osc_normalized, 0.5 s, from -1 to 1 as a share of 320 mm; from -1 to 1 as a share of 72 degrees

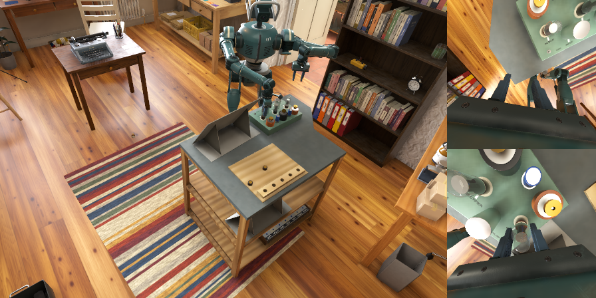R 569 25 107, 2 1 -100, 100 9 2, 36. L 325 269 217, 0 1 -100, -10 -99 -1, 44. Base. Camera 2104 -336 1282, -71 5 -70, 2 100 5

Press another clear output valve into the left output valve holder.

[0.004, 0.000, -0.013, 0.000, 0.000, 0.000, 0.48, 0.000, 0.000, 0.000, 0.000, 0.000, 0.000, 0.20, 0.000, 0.000, 0.000]
